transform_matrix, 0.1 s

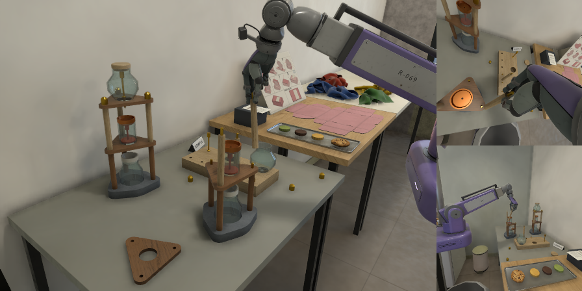R 579 85 347, -15 28 -95, 62 -72 -31, 9, tips 15 35 121, 24 60 122, 6 59 123, -8 29 64, -17 31 56. Base. Camera 355 941 587, 32 -86 -40, -93 -36 2
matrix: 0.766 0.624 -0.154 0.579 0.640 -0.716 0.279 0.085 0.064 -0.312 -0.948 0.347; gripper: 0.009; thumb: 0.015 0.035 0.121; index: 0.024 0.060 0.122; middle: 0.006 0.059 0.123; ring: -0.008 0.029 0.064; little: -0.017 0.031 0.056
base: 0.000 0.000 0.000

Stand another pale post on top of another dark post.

matrix: 0.851 0.512 -0.120 0.570 0.521 -0.795 0.311 0.090 0.064 -0.327 -0.943 0.332; gripper: 0.000; thumb: 0.016 0.049 0.116; index: 0.023 0.055 0.121; middle: 0.005 0.051 0.119; ring: -0.008 0.029 0.063; little: -0.017 0.031 0.057
